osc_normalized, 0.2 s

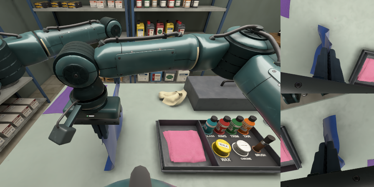R 299 103 246, 1 1 -100, 0 100 1, 3. L 563 103 246, 0 1 -100, -1 -100 -1, 3. Base. Head 0 40. Camera 114 0 546, 77 0 -64, 0 -100 0

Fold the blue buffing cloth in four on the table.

[-0.005, -0.114, -0.112, 0.000, 0.000, 0.000, 0.94, -0.001, -0.114, -0.109, 0.000, 0.000, 0.000, 0.94, 0.000, 0.000, 0.000, 0.000, 0.000]
